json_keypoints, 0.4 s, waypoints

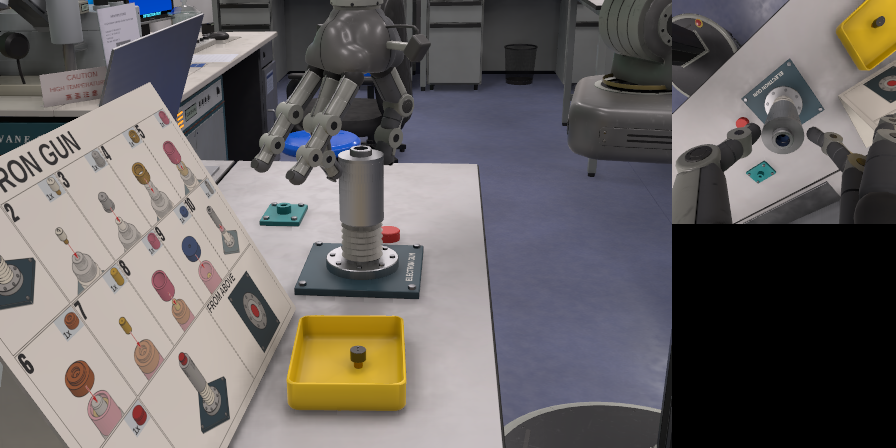R 391 489 155, 0 0 -100, 50 87 0, 62, tips 0 -44 176, 30 122 159, 0 42 178, -30 124 157. Camera 109 1430 427, 30 -89 -34, -95 -31 -2
{"arm": {"points": [391.3, 489.9, 275.0, 370.8, 453.9, 155.1, 412.0, 525.0, 154.9], "thumb": [0.0, -43.8, 175.8], "index": [30.3, 122.3, 159.2], "middle": [0.0, 41.7, 178.1], "ring": [-30.3, 124.4, 157.1]}}

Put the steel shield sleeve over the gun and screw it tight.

{"arm": {"points": [389.9, 489.7, 274.9, 403.2, 450.2, 155.0, 377.4, 529.1, 154.9], "thumb": [0.0, -44.7, 175.9], "index": [30.3, 124.9, 156.7], "middle": [0.0, 42.2, 178.1], "ring": [-30.3, 124.4, 157.0]}}
